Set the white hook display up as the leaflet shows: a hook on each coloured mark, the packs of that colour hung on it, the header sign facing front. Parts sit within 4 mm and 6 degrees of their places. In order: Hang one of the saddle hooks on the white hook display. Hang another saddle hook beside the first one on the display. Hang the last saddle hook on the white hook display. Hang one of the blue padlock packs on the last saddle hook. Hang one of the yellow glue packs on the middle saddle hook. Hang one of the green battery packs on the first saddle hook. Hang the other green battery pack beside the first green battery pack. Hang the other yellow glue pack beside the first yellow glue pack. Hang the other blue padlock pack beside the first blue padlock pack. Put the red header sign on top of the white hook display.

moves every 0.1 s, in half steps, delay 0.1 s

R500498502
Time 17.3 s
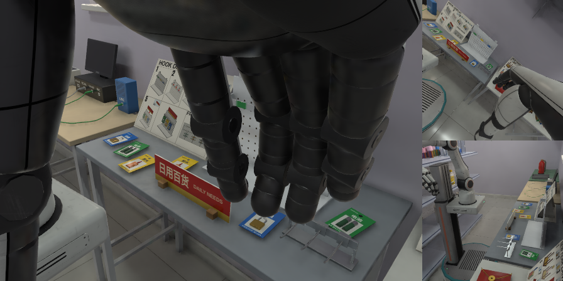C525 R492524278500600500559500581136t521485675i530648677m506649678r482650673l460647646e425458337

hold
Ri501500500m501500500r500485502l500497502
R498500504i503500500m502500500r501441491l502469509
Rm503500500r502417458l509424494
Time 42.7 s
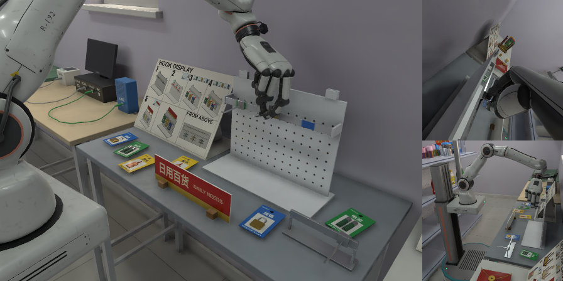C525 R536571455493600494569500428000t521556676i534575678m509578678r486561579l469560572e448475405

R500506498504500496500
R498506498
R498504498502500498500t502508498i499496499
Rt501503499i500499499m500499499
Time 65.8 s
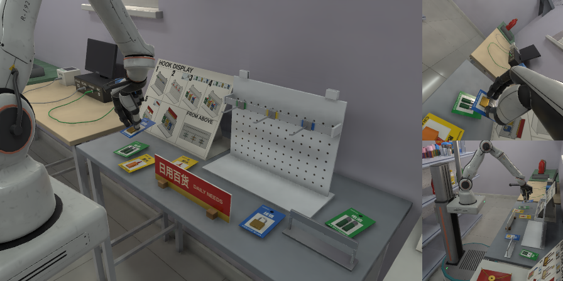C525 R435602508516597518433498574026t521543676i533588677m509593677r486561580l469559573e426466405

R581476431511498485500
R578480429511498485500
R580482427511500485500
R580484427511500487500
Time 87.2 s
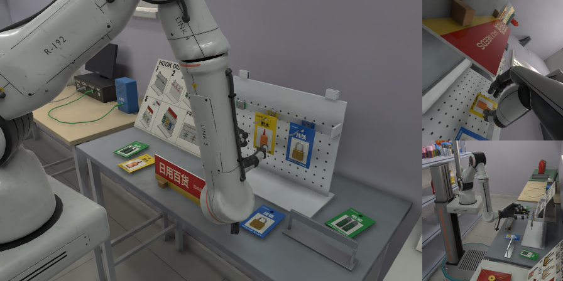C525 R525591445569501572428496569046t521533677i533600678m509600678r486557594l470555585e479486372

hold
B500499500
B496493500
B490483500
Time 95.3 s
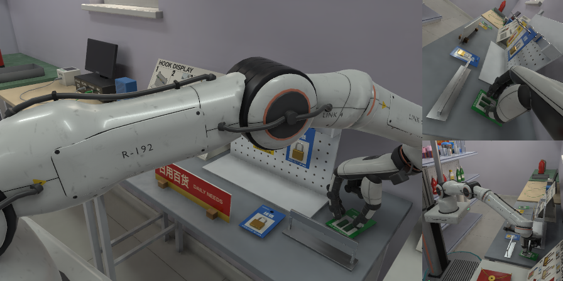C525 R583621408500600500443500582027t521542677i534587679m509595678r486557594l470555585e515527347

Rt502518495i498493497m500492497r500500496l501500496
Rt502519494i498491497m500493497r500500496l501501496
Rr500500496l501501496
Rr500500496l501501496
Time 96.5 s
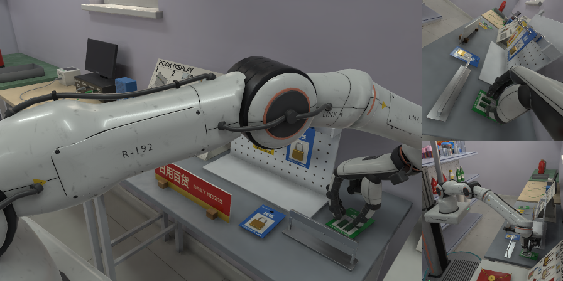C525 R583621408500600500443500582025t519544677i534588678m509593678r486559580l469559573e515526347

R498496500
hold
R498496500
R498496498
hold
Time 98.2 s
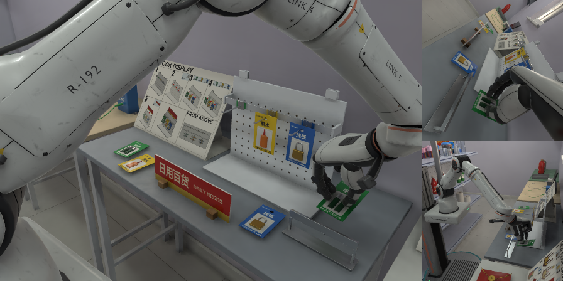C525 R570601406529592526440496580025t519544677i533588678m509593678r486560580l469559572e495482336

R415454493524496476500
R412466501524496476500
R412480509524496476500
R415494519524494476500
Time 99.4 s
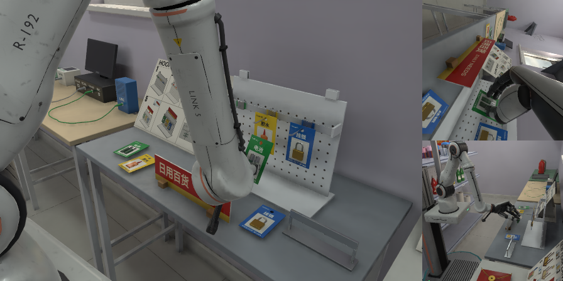C525 R516595430567538564433493574025t519544677i533588678m509593678r486560580l469559572e473469346

R419492567520494480500
R421484567521496482500
R423478565519496482500
R436476555515496485500
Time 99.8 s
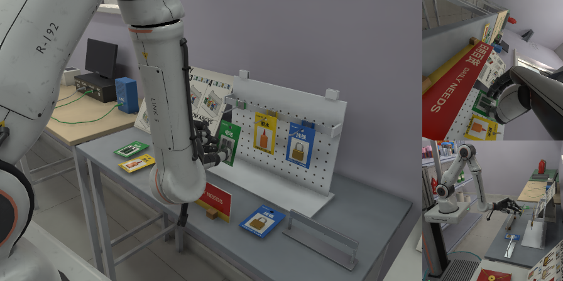C525 R500591444570520569431493572025t519544677i533588678m509593678r486560580l469559572e467474360

R453478544511496489500
R481484536507496493500
R506492528
R513496515
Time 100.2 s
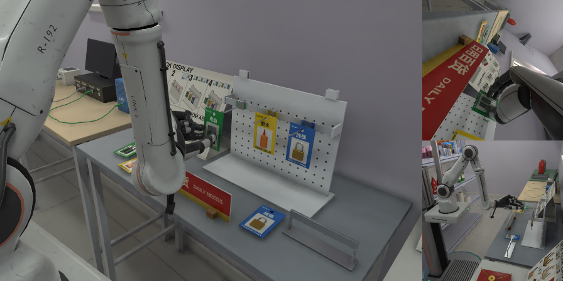C525 R495588453570512570430494571025t519544677i533588678m509593678r486560580l469559572e463476365

R506498503
hold
R500498498
hold
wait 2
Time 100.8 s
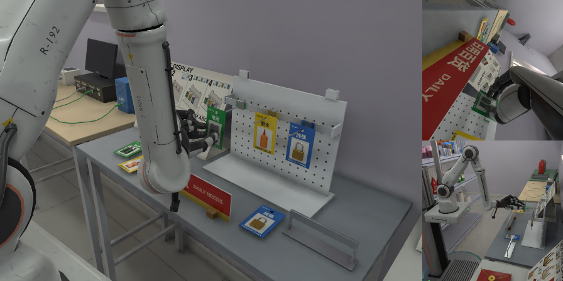C525 R496588454569512571429493570025t519544677i533588678m509593678r486560580l469559572e464476365

hold
hold
R502498496
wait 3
R508500505500498500500
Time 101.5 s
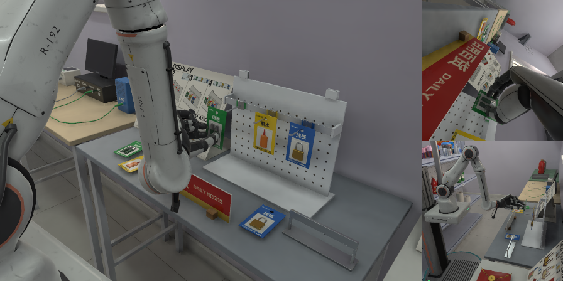C525 R496588454569512571429493570025t519544677i533588678m509593678r486560580l469559572e464476365

R517500511500496500500
R517500511500496500500
R513498507
R511498507
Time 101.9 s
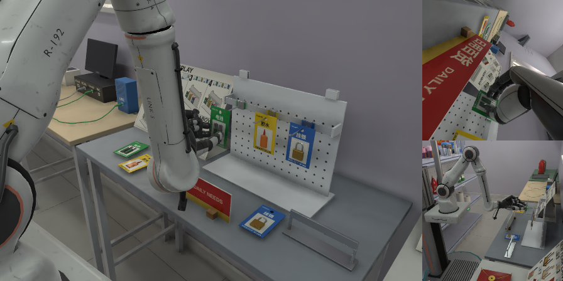C525 R499588456568512572428494569025t519544677i533588678m509593678r486560580l469559572e466477365

R509500507
R509502507
R509502507
R511502511502500500500
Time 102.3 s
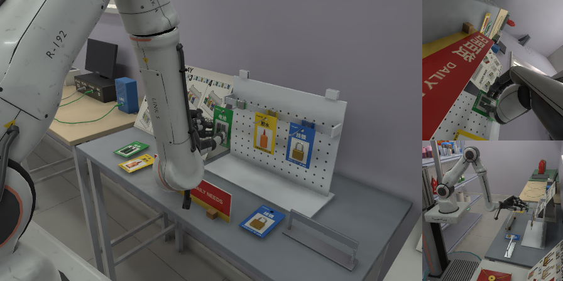C525 R501589459568512572428494569025t519544677i533588678m509593678r486560580l469559572e467478366

R515502513504500498500
R520502518504500496500
R524500522504500496500
R524500524506500496500
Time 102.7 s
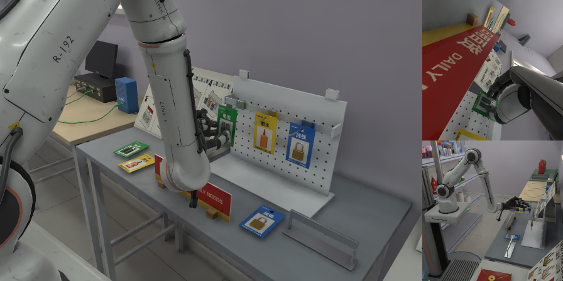C525 R506589463568509573428494569025t519544677i533588678m509593678r486560580l469559572e470482368

R524500522
R520500518504500496500
R515502513504500496500
R509504507
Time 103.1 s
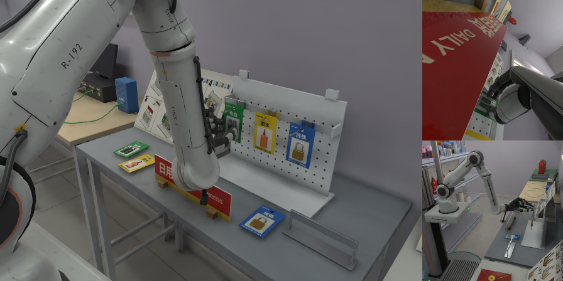C525 R510590468568504573427494568025t519544677i533588678m509593678r486560580l469559572e472486371

R504504504i499492497r500501500
R502502500t503511496i499497498m499496498r500500502l501499502
R500500498t502499499i500506500m500502500r500499505l501498504
Rt502490500i500511500m500506500r500497511l501497510
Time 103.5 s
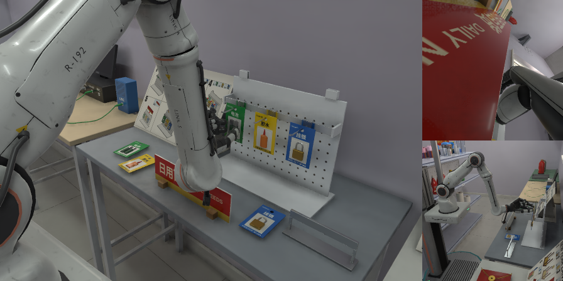C525 R511591469568504573427494568026t520544676i533590678m509594677r486560582l469558574e473487371

Rt502488501i500511500m500506500r500498507l501498506
Rl500499503
Ri500502500r500500503l500500503
hold
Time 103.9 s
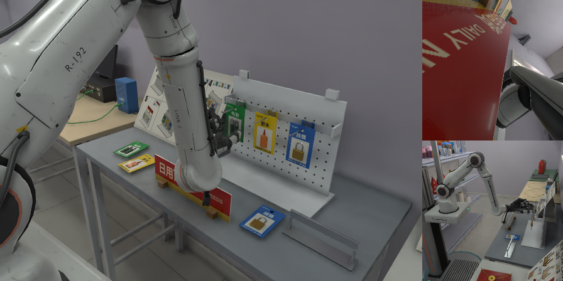C525 R511591469568504573427494568046t521533677i533600678m509600677r486558590l469556582e473487371

Rr500500503
Rr500500502l501500502
hold
hold
R480498478t500498500i500502500m500502500
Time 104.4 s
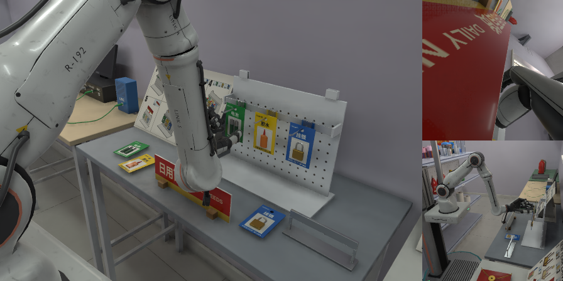C525 R511591469568504573427494568047t521532677i533600678m509600677r486558594l470556585e473487371

R462498459498500502500
R463496471489498509500
R474496496477496516500
R473496510472496520500
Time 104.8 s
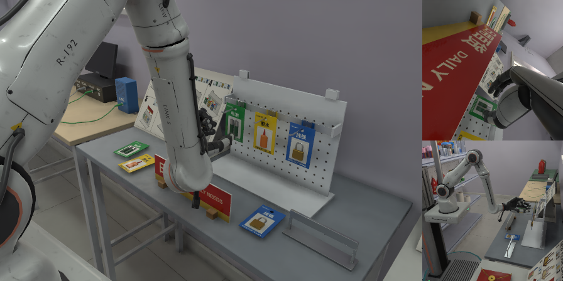C525 R504591464567515573427495568050t521530677i533602678m509602678r486558594l470556585e468480367

R463498515468494525500
R457498520468494525500
R456500522468496523500
R450502526468496523500
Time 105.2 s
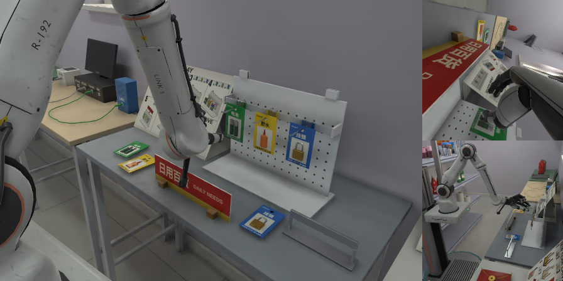C525 R494593469559543568425498566050t521530677i533602678m509602678r486558594l470556585e459471360

R450502526470494525500
R450502528470494525500
R446506531470494525500
R440510531472496522500
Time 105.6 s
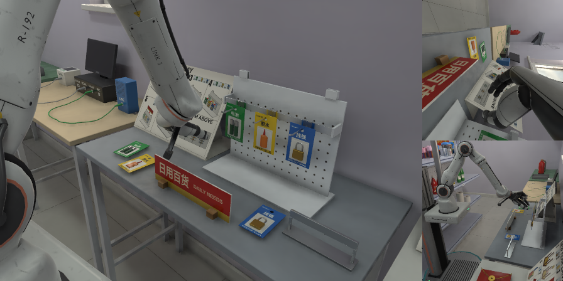C525 R482596475547567557423500563050t521530677i533602678m509602678r486558594l470556585e454469360

R437512533474496520500
R433512536476496520500
R429514536478496520500
R425514538477496518500
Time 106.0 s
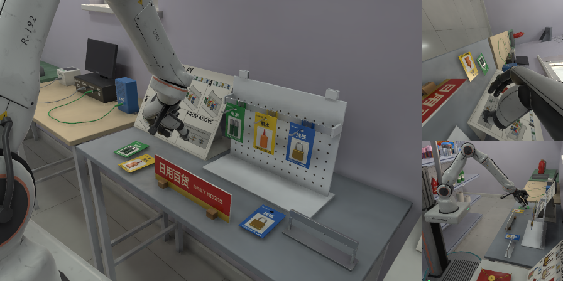C525 R467601483535583544421501561050t521530677i533602678m509602678r486558594l470556585e450472366

R429512538479496518500
R433512536479496518500
R429514538478496520500
R423516542476496520500
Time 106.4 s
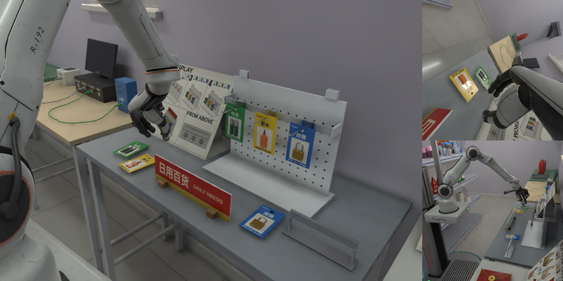C525 R450605491523593529419502559050t521530677i533602678m509602678r486558594l470556585e447480376

R419518545474496522500
R418518547474496522500
R424518546474496522500
R439516537478498520500
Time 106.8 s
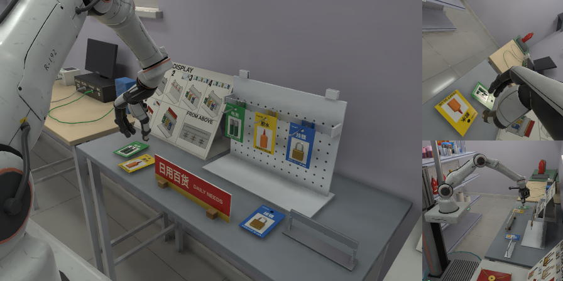C525 R432610501508599508417502555050t521530677i533602678m509602678r486558594l470556585e444497390

R458518524483498515500
R477522510493500511500
R494524502
hold
